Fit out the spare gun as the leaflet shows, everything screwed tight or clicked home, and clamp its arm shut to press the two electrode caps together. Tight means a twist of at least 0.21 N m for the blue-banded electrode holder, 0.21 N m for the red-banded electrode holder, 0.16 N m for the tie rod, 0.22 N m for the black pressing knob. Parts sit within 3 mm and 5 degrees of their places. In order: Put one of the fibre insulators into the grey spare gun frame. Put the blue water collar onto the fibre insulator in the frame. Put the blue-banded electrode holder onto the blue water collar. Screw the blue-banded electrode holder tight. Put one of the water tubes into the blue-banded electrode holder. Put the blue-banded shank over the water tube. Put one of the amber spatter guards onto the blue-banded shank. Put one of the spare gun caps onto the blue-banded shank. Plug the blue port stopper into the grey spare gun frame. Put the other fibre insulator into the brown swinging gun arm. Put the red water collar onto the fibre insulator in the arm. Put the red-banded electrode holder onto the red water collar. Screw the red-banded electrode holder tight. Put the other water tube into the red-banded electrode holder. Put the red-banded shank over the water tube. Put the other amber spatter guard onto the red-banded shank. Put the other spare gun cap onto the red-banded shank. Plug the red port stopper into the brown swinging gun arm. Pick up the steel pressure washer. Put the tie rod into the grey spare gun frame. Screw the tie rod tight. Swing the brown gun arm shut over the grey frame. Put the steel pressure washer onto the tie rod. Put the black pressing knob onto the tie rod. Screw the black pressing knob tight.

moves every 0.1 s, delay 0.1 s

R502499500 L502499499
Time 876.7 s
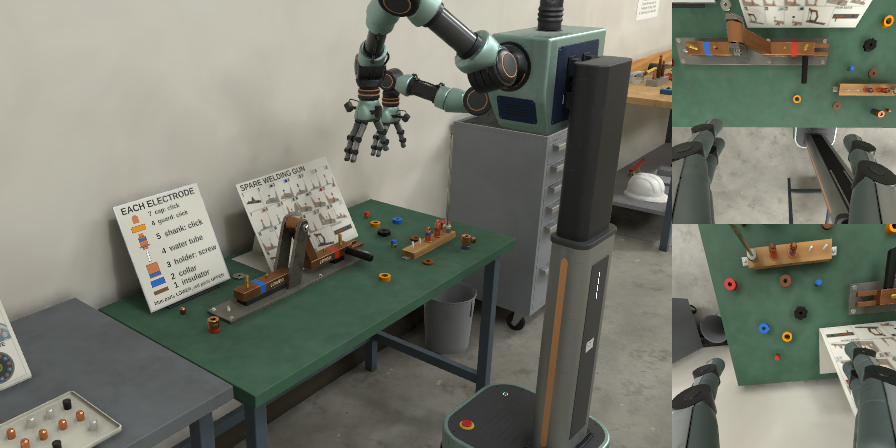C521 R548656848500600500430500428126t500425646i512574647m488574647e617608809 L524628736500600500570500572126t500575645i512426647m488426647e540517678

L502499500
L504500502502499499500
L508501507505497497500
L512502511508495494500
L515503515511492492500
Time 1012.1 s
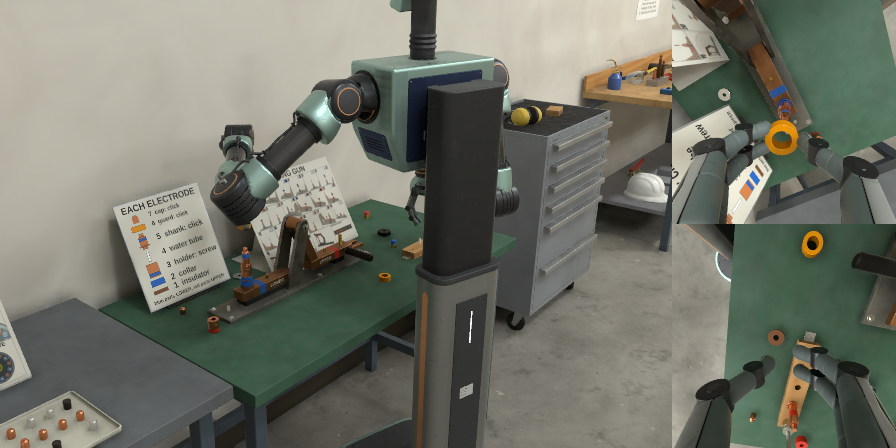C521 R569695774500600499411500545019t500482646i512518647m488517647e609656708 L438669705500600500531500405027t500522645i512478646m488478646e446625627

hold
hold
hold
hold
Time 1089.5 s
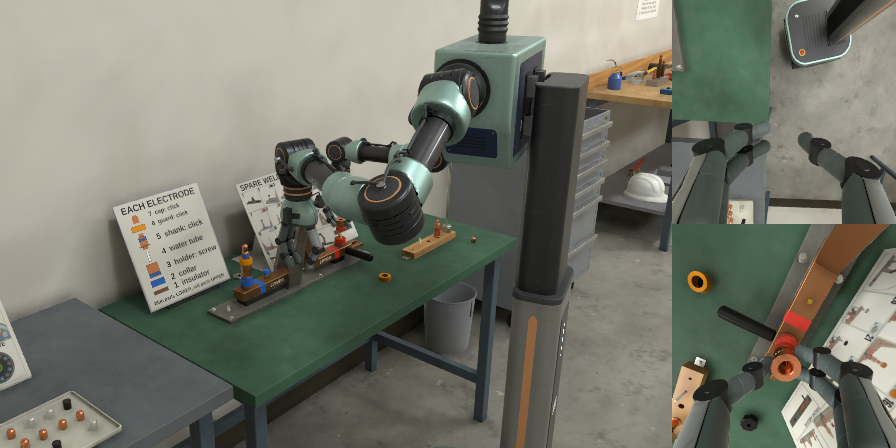C521 R504697778500600500402500520019t500482644i512520646m488516646e573630737 L481653604502600501575499434029t500524645i512478646m488478646e523599537

R500500500
R500505502500500501500
R500510503500500502500
R501510503
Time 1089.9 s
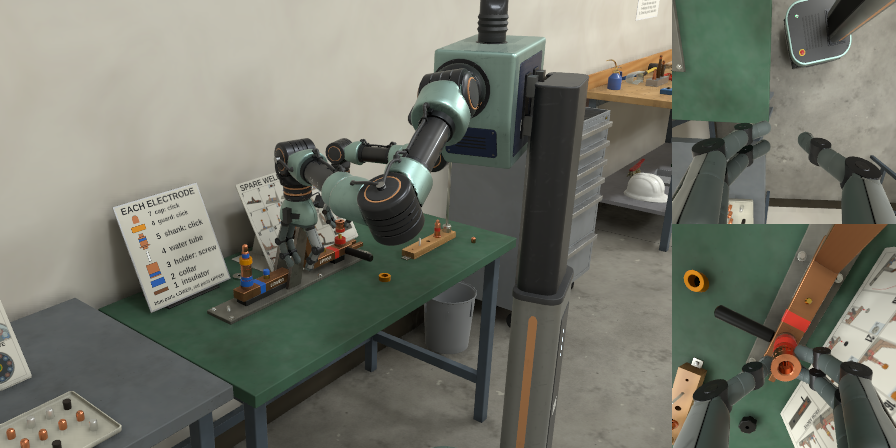C521 R504700779499600500402499520019t500482645i512519646m488516646e572629738 L481653604502600501575499434029t500524645i512478646m488478646e523599537

R501507501
R501504500
hold
hold
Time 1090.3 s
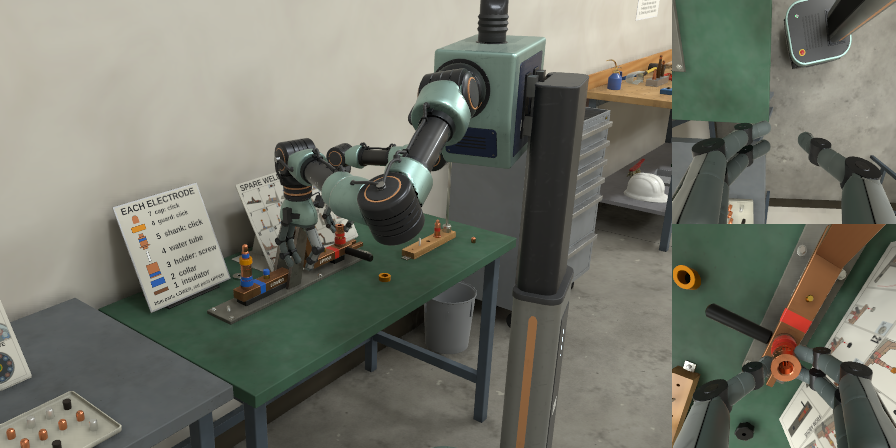C521 R504702779499600500402499520019t500482645i512519646m488516646e572629738 L481653604502600501575499434029t500524645i512478646m488478646e523599537

hold
R501500500
R501502500
hold
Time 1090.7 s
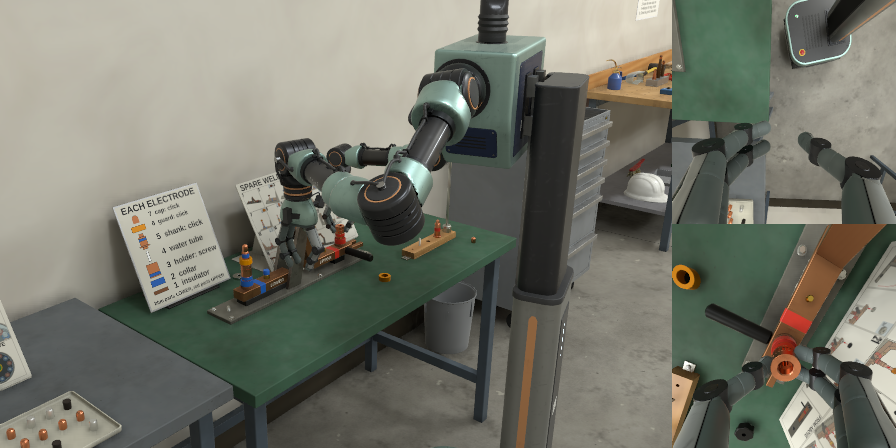C521 R504703779499600500402499520019t500481645i512519646m488515646e572629738 L481653604502600501575499434029t500524645i512478646m488478646e523599537

R501500500
hold
hold
R501500499500522500500
R501500499500545500500
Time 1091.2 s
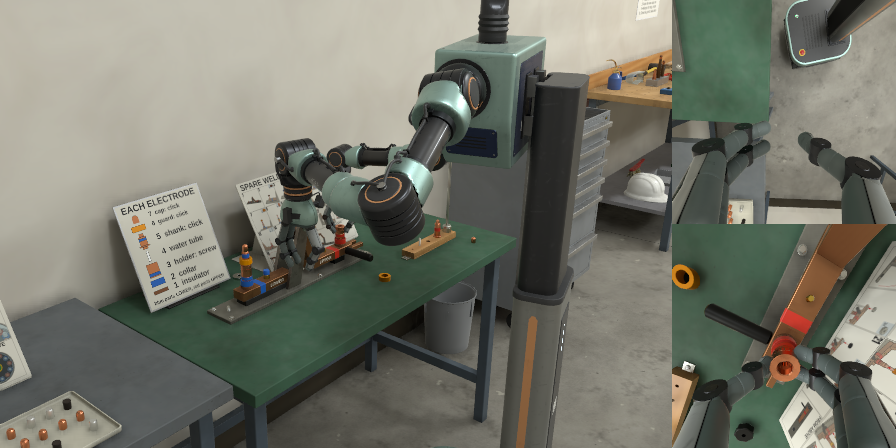C521 R504703779499600500403499523019t500481645i512519646m488515646e572629738 L481653604502600501575499434029t500524645i512478646m488478646e523599537

R501500498500555500500
R501500498500555500500
R500500498500555500500
R500500498500557500500
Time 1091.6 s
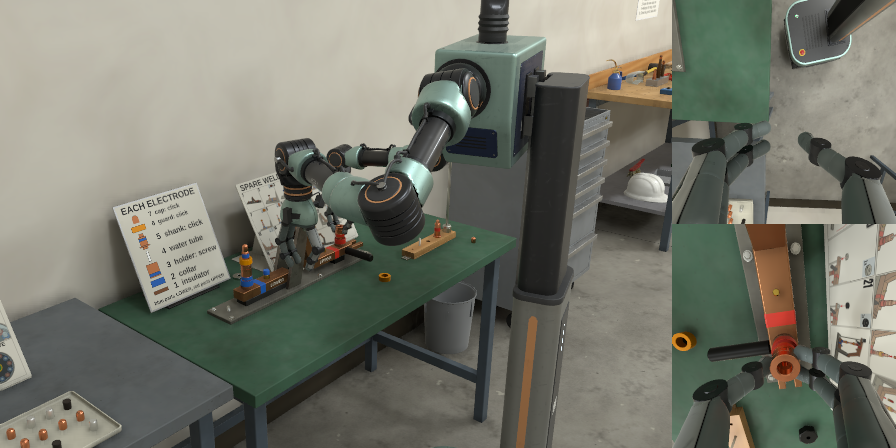C521 R504703778499600501448499585019t500481645i512519646m488515646e571629737 L481653604502600501575499434029t500524645i512478646m488478646e523599537

R499500499500556501500
R499500499500556501500
R499500499500556500500
R498500500500556500500
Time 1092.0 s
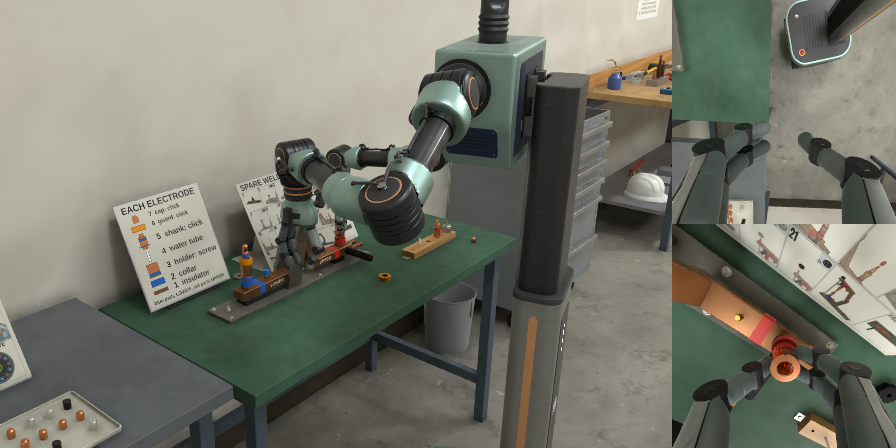C521 R504703778500600502526498597019t500481645i512519646m488515646e571629737 L481653604502600501575499434029t500524645i512478646m488478646e523599537

R498500500500556500500
R498500500500556501500
R498500501500557501500
R498500501500556501500
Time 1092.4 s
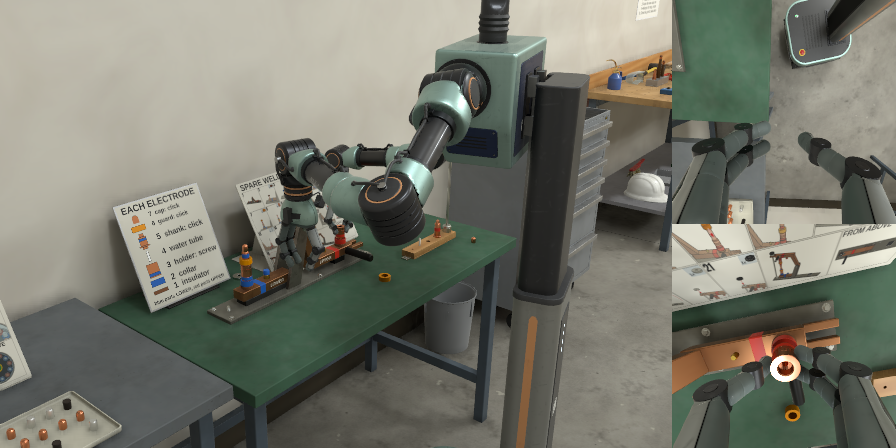C521 R503703778501600501588499548019t500481645i512519646m488516646e569628738 L481653604502600501575499434029t500524645i512478646m488478646e523600537

R499500502500556500500
R499500502500552500500
R499500502500533500500
R499500501500513501500
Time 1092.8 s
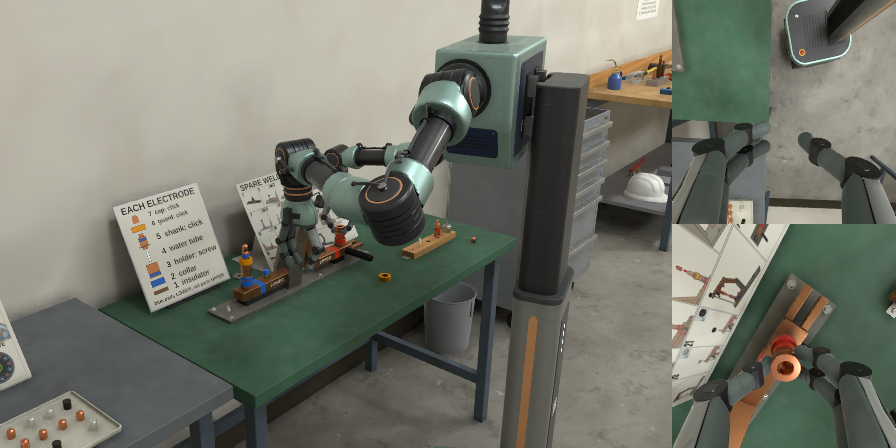C521 R503703778502600500597498474019t500482645i512519646m488516646e568627738 L481653604502600501575499434029t500524645i512478646m488478646e523600537

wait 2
Rt500514494i500487495m500490496
Rt500505499i500495499m500496499
Rt500499500i500501500m500501500
R500500501t500497500i500502500m500502500
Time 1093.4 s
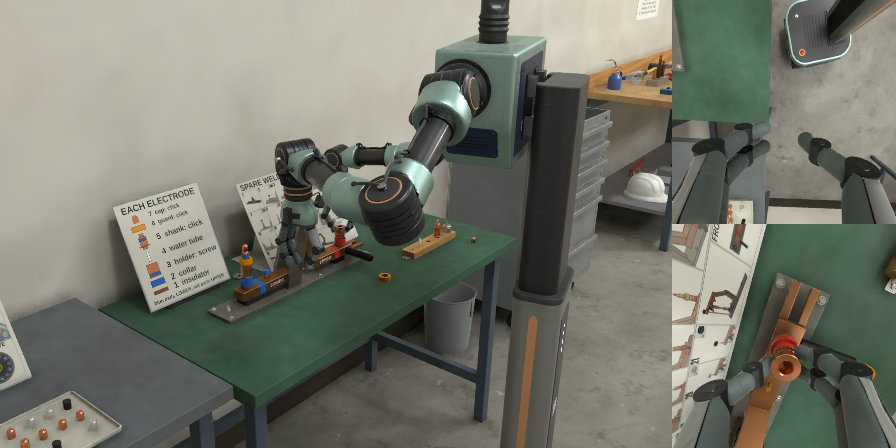C521 R503703778501600500595499469021t500481645i512521647m488517646e568627738 L481653604502600501575499434029t500524645i512478646m488478646e523600537

Rt500496500i500503500m500502500
Rt500495500i500503500m500503500
Rt500495500i500505500m500508500
Rt500496500m500508500
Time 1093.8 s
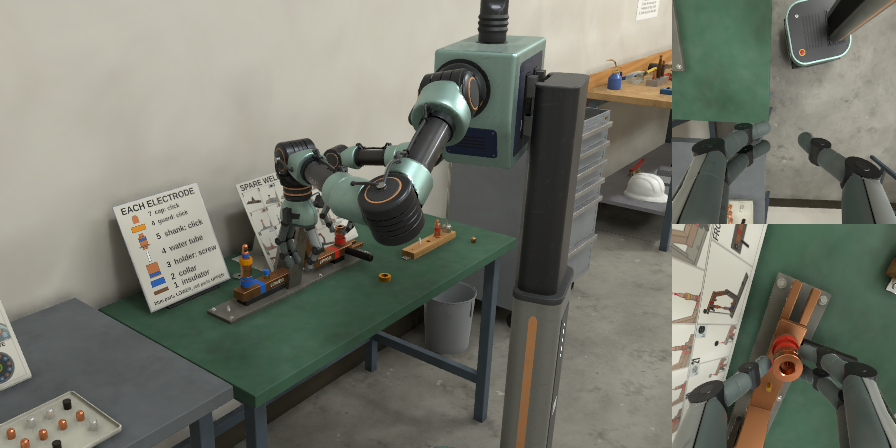C521 R502703778501600500595499470030t500476645i512525647m488521646e568627738 L481653604502600501575499434029t500524645i512478646m488478646e523599537

Ri500502500m500507500
Rt500498501m500502500
R502499500500496500500i500499500
R502499500500476500500
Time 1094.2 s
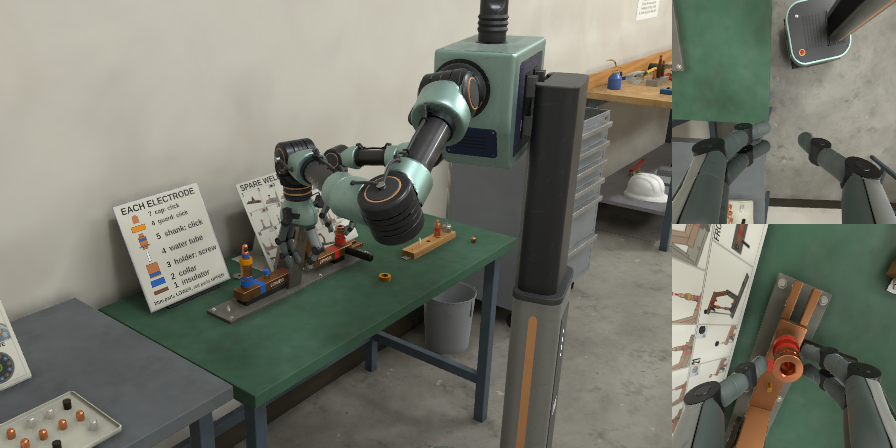C521 R503703778501600500596499472037t500473645i512527647m488527646e569627738 L481653604502600501575499434029t500524645i512478646m488478646e523599537

R502499499500454500500
R502499499500442500500
R502500499500441500500
R502500500500440501500
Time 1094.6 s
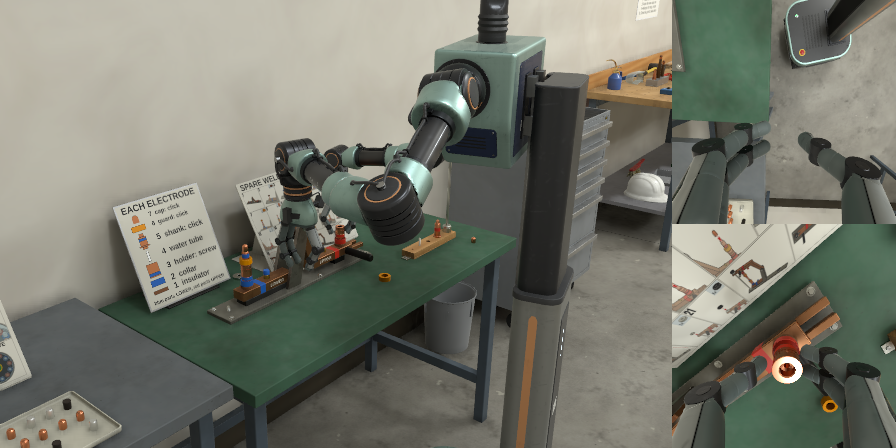C521 R503704778501600501589499545037t500473646i512526647m488527646e569628738 L481653604502600501575499434029t500524645i512478646m488478646e523599537

R502499500500440501500
R503499501500440500500
R502499501499441500500
R502499501499440500500
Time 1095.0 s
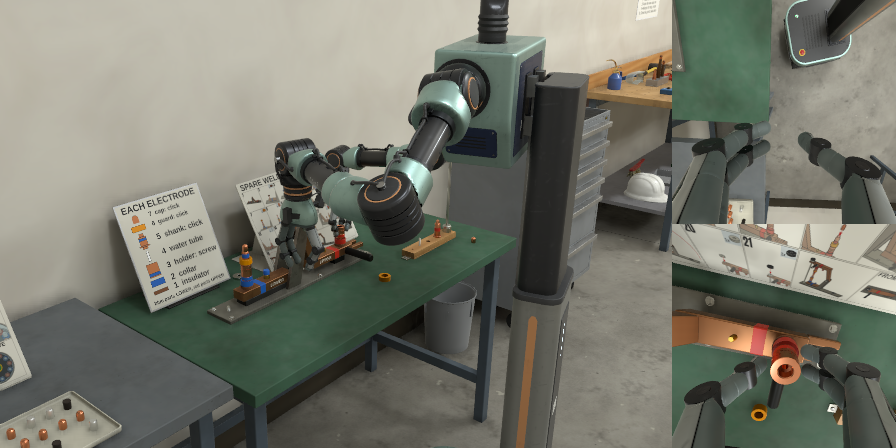C521 R503704778500600501524499597037t500473646i512526647m488527646e570628738 L481653604502600501575499434029t500524645i512478646m488478646e523599537

R501499501500439500500
R501499500500441500500
R501499500499441500500
R501499500500440500500
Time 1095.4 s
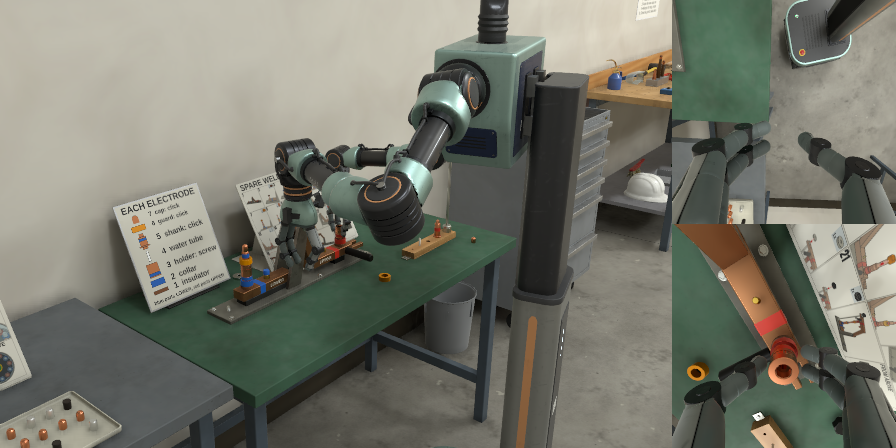C521 R503704779500600500441500581037t500473646i512526647m488527646e570628738 L481653604502600501575499434029t500524645i512478646m488478646e523599537

R501499500500440500500
R501499500500440500500
R501499500500440500500
R501499500500440500500
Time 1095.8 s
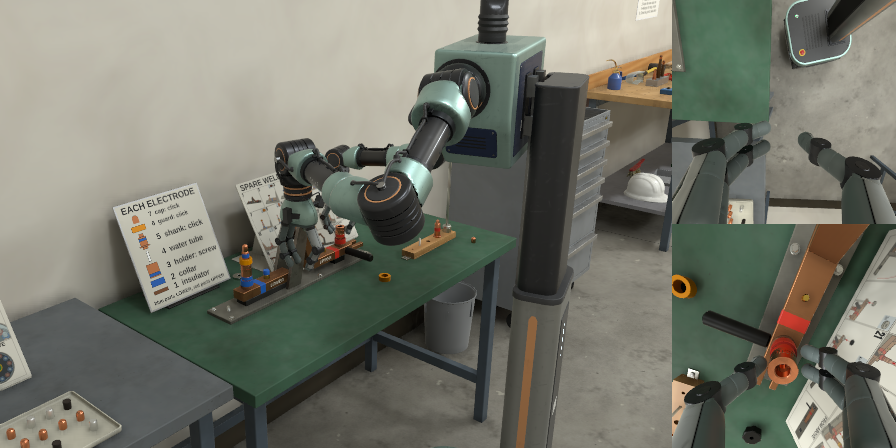C521 R503704779500600500400500507037t500473646i512526647m488527646e570628738 L481653604502600501575499434029t500524645i512478646m488478646e523599537

R501499500500440500500
R501499500500440500500
R501499500500441500500
R501499500500441500500
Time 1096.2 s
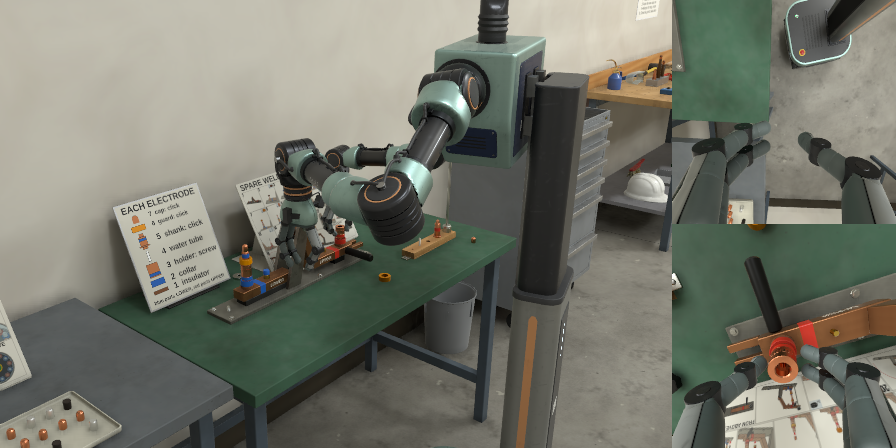C521 R503704779500600500430500428037t500473646i512526647m488527646e570628738 L481653604502600501575499434029t500524645i512478646m488478646e523599537

R501499500500439500500
R501499500500441500500
R501499500500441500500
R501499500500439500500
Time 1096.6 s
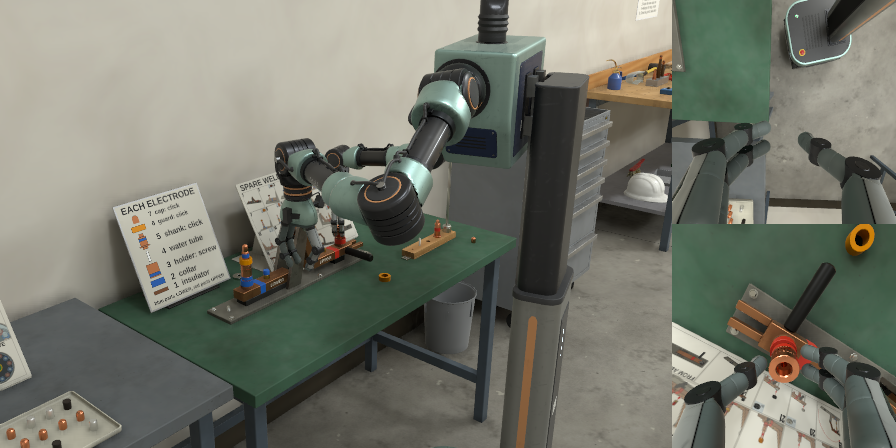C521 R503704779500600500511500401037t500473646i512526647m488527646e570628738 L481653604502600501575499434029t500524645i512478646m488478646e523599537

R502499500500444500500
R502499500500464500500
R502499500500487500500
R501499500
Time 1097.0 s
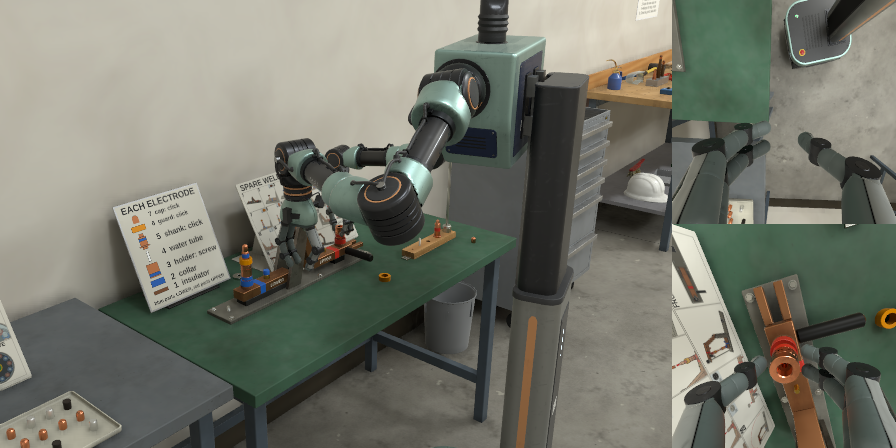C521 R503704779500600500560500420037t500473646i512526647m488527646e570628738 L481653604502600501575499434029t500524645i512478646m488478646e523599537

hold
Rt500505500i500496500m500496500
Rt500506500i500495500
Ri500495500m500496500
Rt500506500i500495500m500496500
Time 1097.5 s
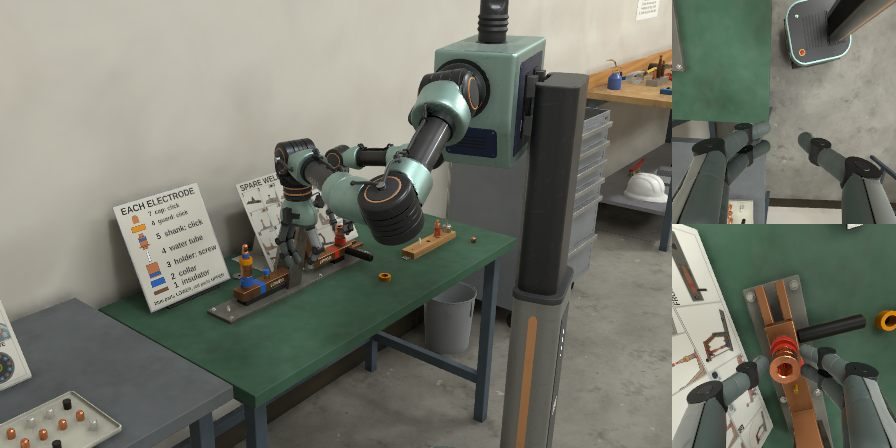C521 R503704779500600500560500420029t500477646i512523647m488524646e570628738 L481653604502600501575499434029t500524645i512478646m488478646e523599537

Rt500506500i500495500m500496500
Rt500501500i500495500m500496500
Ri500500499m500496500
Ri500500499m500496500
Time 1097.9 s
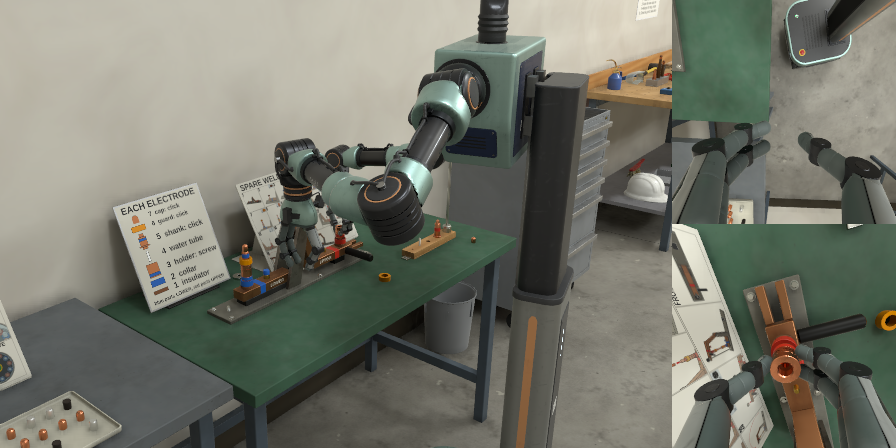C521 R503703779500600500560500420024t500479646i512520647m488519646e570628738 L481653604502600501575499434029t500524645i512478646m488478646e523599537

Rm500496500
Rt500510497i500493499m500496499
Rt500516494i500488497m500492497
Rt500512496i500491498m500494498
R501499500500504500500t500513495i500490497m500492497
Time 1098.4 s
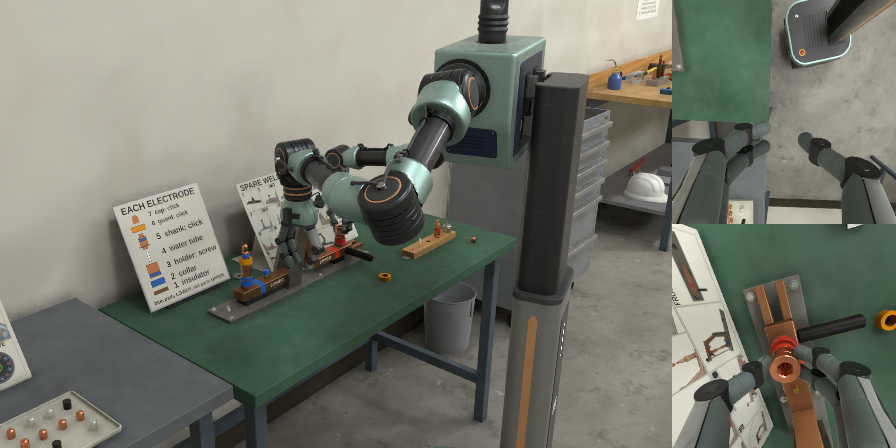C521 R503703779500600500560500420020t500481646i512518647m488518646e570628738 L481653604502600501575499434029t500524645i512478646m488478646e523599537

R502499500500524500500t500514494i500489496m500491496
R502500500500546500500t500515494i500488496m500490496
R501500500500558500500t500516494
R501499500500560500500i500487496m500490497
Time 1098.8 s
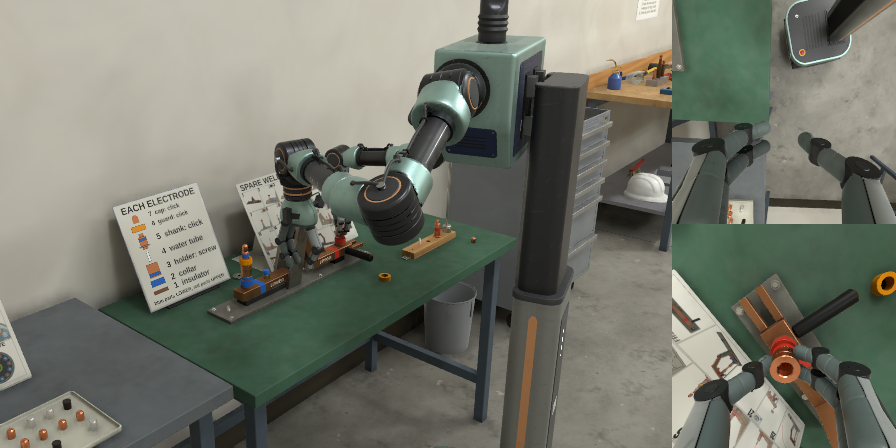C521 R503704779500600500509500400019t500481645i512518646m488517646e570628738 L481653604502600501575499434029t500524645i512478646m488478646e523599537

R501499499500560501500t500518492i500486495m500488496
R501500499500561501500t500519492i500485495
R501499499500560500500t500521491i500484494m500486495
R500499499500560500500
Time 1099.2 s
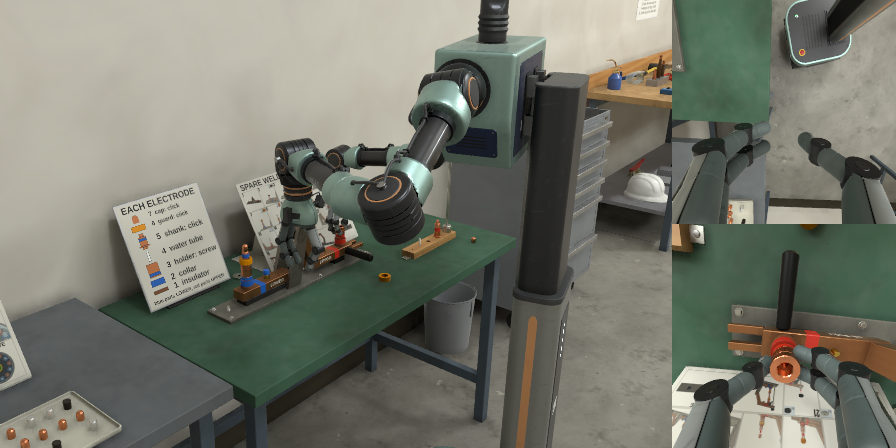C521 R504704779500600500430500429019t500481645i512518646m488517646e570628738 L481653604502600501575499434029t500524645i512478646m488478646e523599537

R500500499500560500500
R500499499500559500500m500487495
R500499499500560500500
R499500500500561500500
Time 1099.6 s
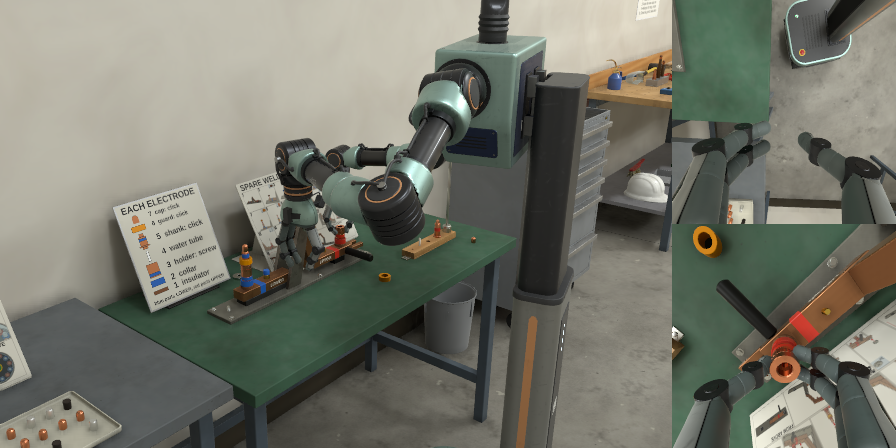C521 R504704779501600500400501508019t500481645i512517646m488516646e570628738 L481653604502600501575499434029t500524645i512478646m488478646e523599537

R499499500500560501500
R499499500500561501500
R499500500500560501500
R499499500500560500500
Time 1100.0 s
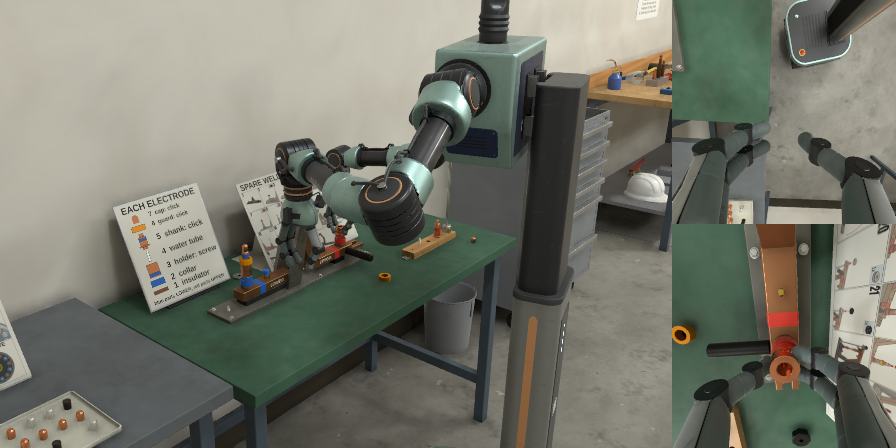C521 R504704778500600500443500582019t500481645i512517646m488516646e570628738 L481653604502600501575499434029t500524645i512478646m488478646e523600537

R499499501500559500500
R499499501501559500500
R499499501501559500500
R499499501501561501500
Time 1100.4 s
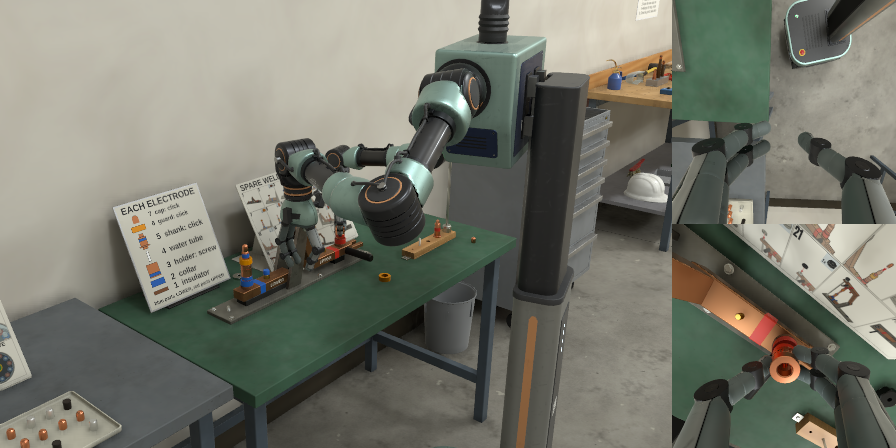C521 R504704778501600500525500597019t500481645i512517646m488516646e570628738 L481653604502600501575499434029t500524645i512478646m488478646e523600537

R500499502500560501500
R500499502500561501500
R500499502500560500500
R500499501501561500500
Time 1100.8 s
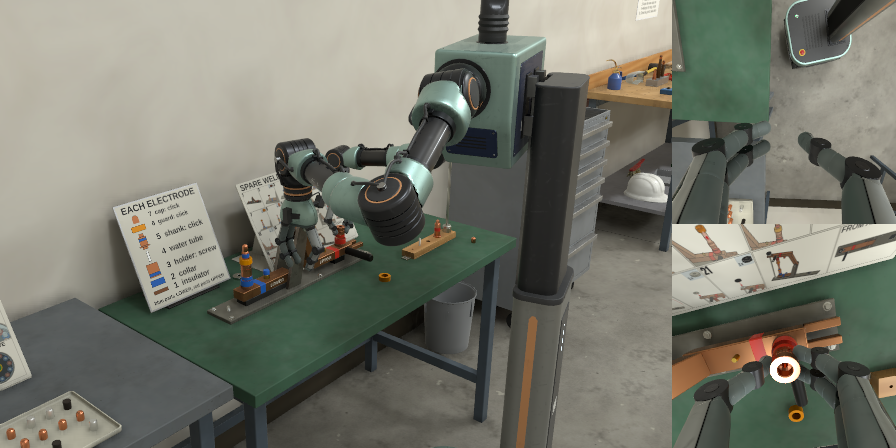C521 R503704778500600499590500543019t500481645i512517646m488516646e570628738 L481653604502600501575499434029t500524645i512478646m488478646e523599537

R501499501501560500500
R501499501500555500500
R501499501500536500500
hold
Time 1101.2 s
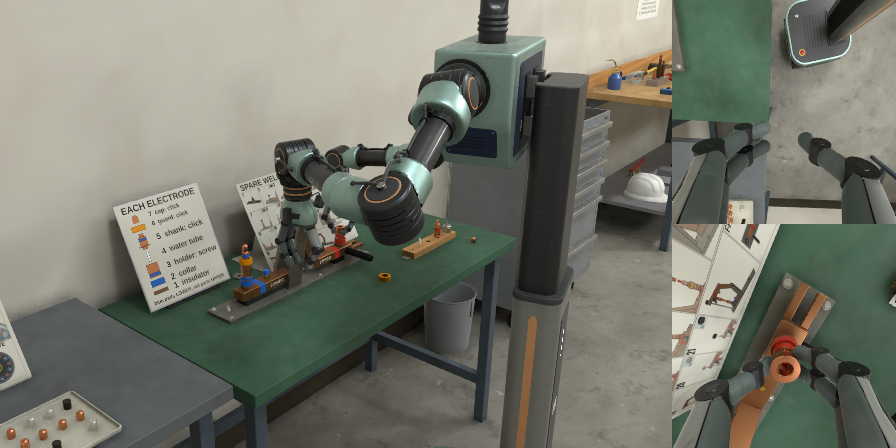C521 R503704778500600500596500471018t500482645i512518646m488516646e570628738 L481653604502600501575499434029t500524645i512478646m488478646e523599537

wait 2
Rt500511496i500492497m500493498
Rt500501500i500499500m500499500
Rt500498500i500501500m500501500
Rt500497500i500502500m500502500
Rt500497500i500503500m500503500
Rt500494500i500506500m500507500
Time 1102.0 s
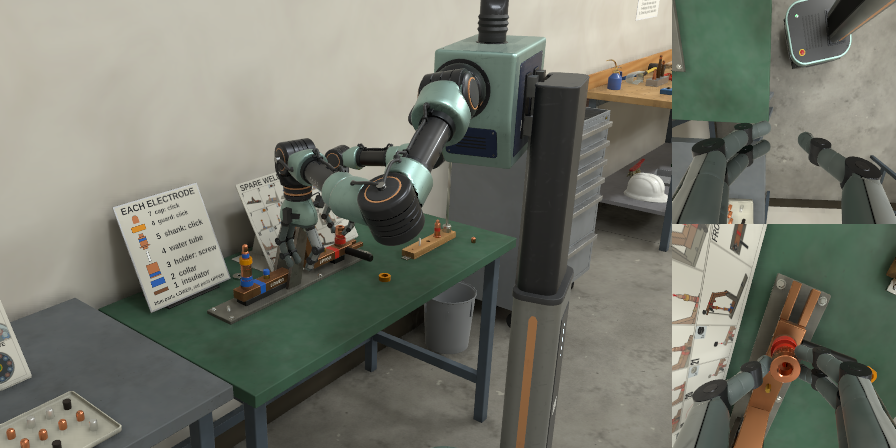C521 R503704779500600500595500470024t500479646i512520647m488519646e570628738 L481653604502600501575499434029t500524645i512478646m488478646e523599537

Ri500506500m500508500
Rm500506500
Ri500502500m500502501
hold
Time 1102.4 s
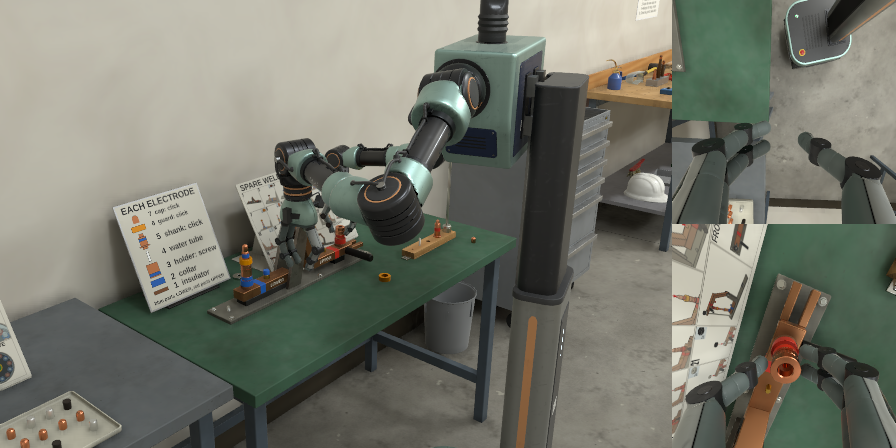C521 R503704779500600500595500470036t500473646i512526647m488526646e570628738 L481653604502600501575499434029t500524645i512478646m488478646e523599537

R502500500500488500500
R501500500500465500500
R501499500500447500500
R501498500500440501500
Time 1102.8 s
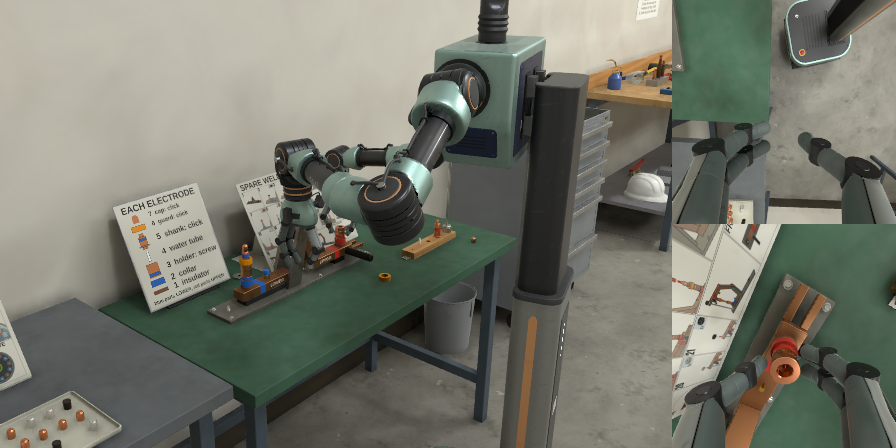C521 R503704779500600500600500502036t500473646i512526647m488526647e570628738 L481653604502600501575499434029t500524645i512478646m488478646e523599537

R502499500499440500500
R502499500500440500500
R501499500500441500500
R501500500500442500500
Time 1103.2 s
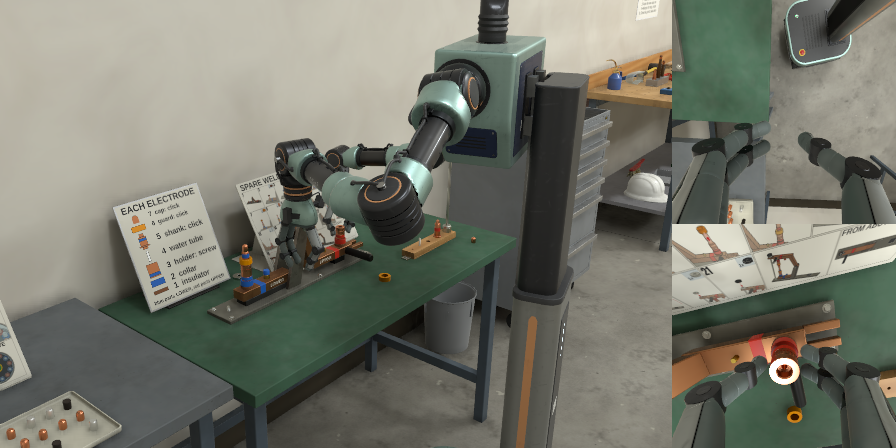C521 R503704779500600500563500578036t500473646i512526647m488526647e570628738 L481653604502600501575499434029t500524645i512478646m488478646e523599537

R500499500500439500500
R501499500500440500500
R502499500499441500500
R502499500499440500500
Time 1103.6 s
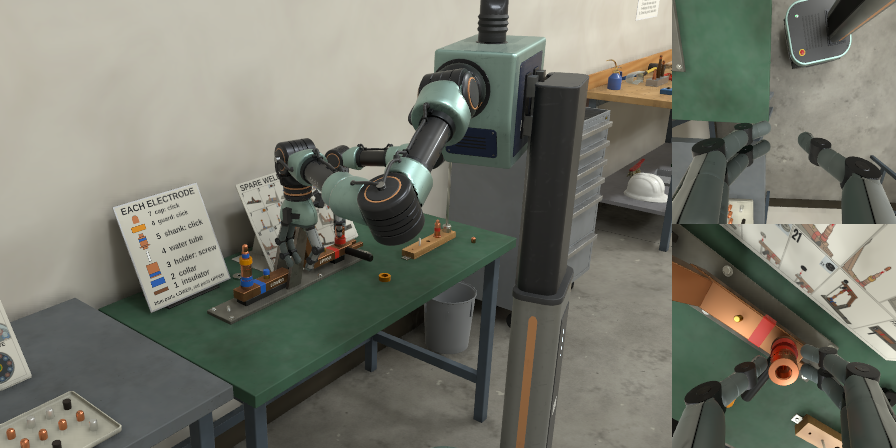C521 R503704779500600500481500598036t500473646i512526647m488526647e570628738 L481653604502600501575499434029t500524645i512478646m488478646e523599537

R501499500500440500500
R501499500500440501500
R501499500500441500500
R502499500500441500500
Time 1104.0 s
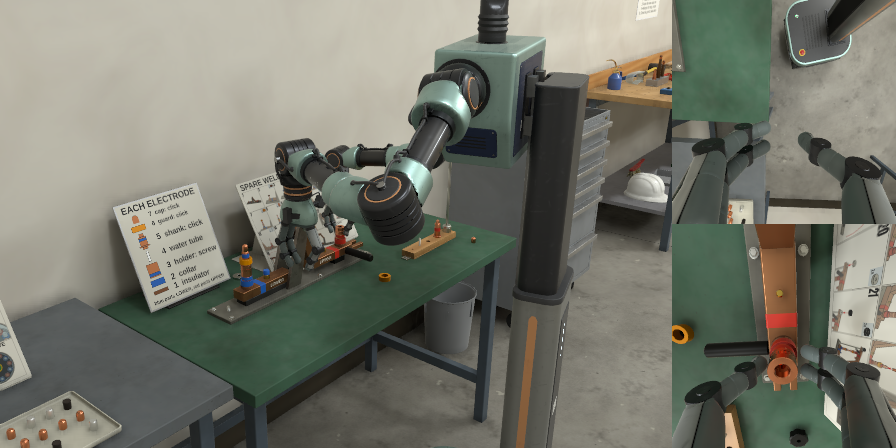C521 R503704779500600500413500549036t500473646i512526647m488526647e570628738 L481653604502600501575499434029t500524645i512478646m488478646e523599537

R501499500500441500500
R501499500500441500500
R501499500500440500500
R501499500500440500500
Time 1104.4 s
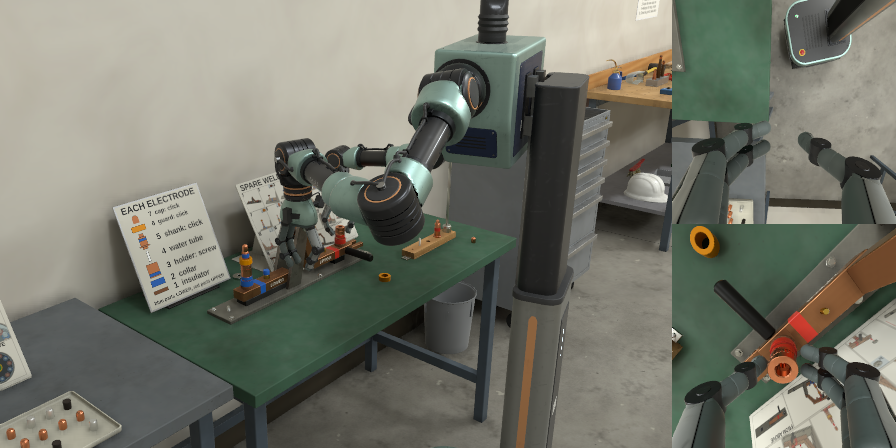C521 R503704779500600500406500465036t500473646i512526647m488526647e570628738 L481653604502600501575499434029t500524645i512478646m488478646e523599537

R501499500500440500500
R501499500500440500500
R502499500500440500500
R502499500500439500500
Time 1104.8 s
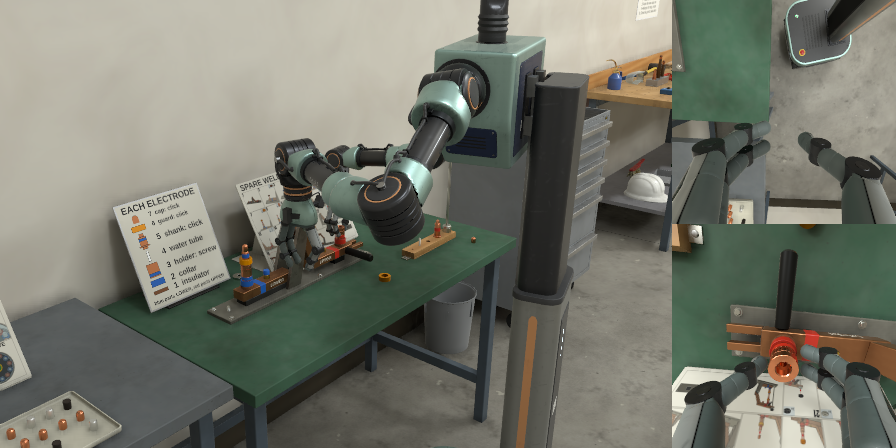C521 R503704779500600500466500406036t500473646i512526647m488526647e570628738 L481653604502600501575499434029t500524645i512478646m488478646e523599537

R501499500500441500500
R501499500500440500500
R501499500500453500500
R501499500500477500500
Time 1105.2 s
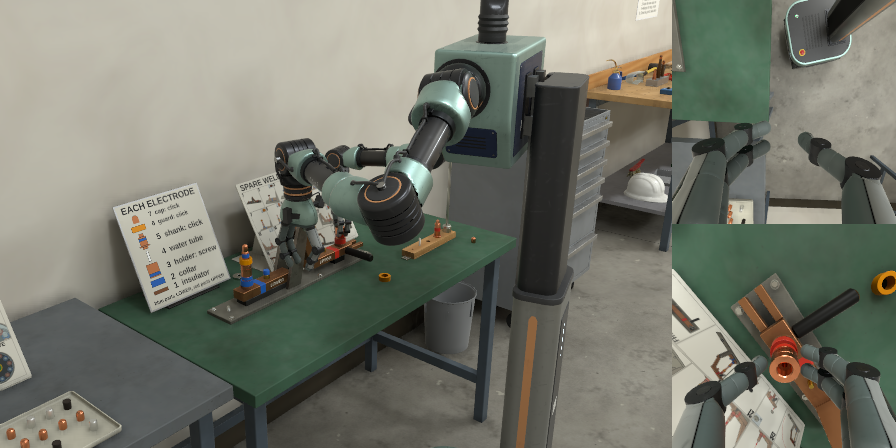C521 R503704779500600500549500413036t500473646i512526647m488526647e570628738 L481653604502600501575499434029t500524645i512478646m488478646e523599537

R501499500500494500500
hold
hold
Rt500506500i500495500m500494500
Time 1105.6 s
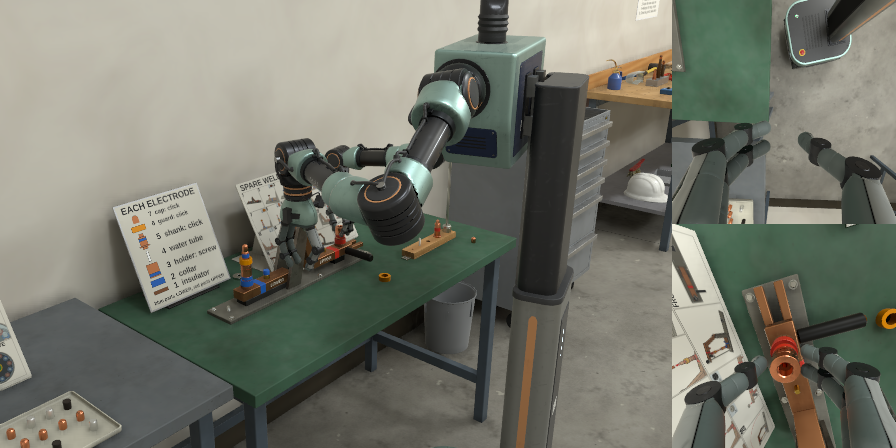C521 R503704779500600500559500419036t500473646i512526647m488526647e570628738 L481653604502600501575499434029t500524645i512478646m488478646e523599537

hold
Rt500506500i500495500m500494500
Rt500506500i500495500m500493500
Rt500503500i500495500m500494500
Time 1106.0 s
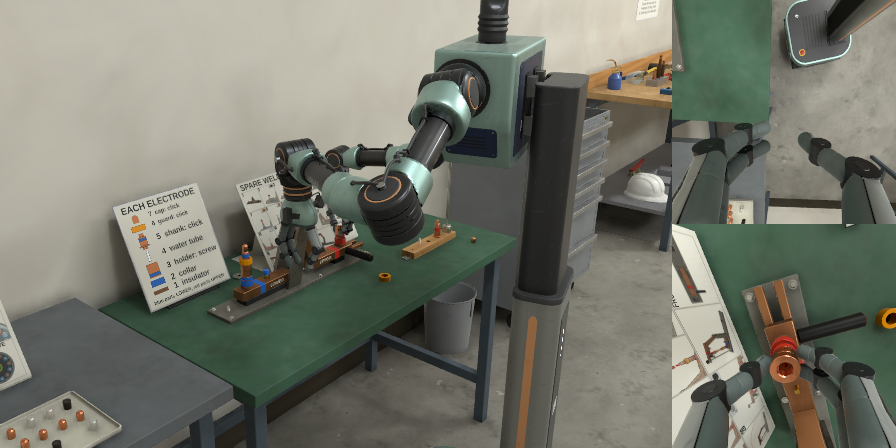C521 R503704779500600500559500419024t500479646i512521647m488520647e570628738 L481653604502600501575499434029t500524645i512478646m488478646e523599537

Rt500500499i500494500m500498500
Rt500509497i500494498m500493497
Rt500517493i500489496m500487495
Rt500521492i500487495m500485494
Rt500517494i500490496m500489496
R502499500500513500500t500516494i500489496m500488496
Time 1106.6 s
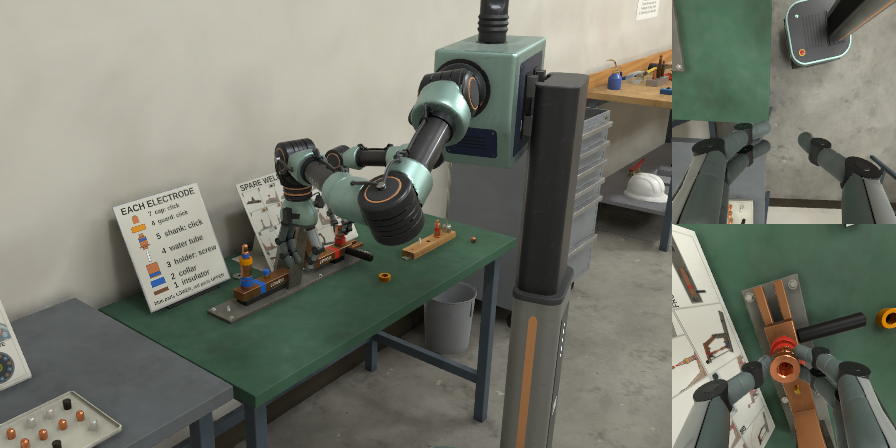C521 R503704779500600500558500419020t500481645i512519647m488517647e570628738 L481653604502600501575499434029t500524645i512478646m488478646e523599537

R502499500500536500500
R502500500500553500500
R502500500500558500500
R501499499500559501500t500518493i500487496m500486495
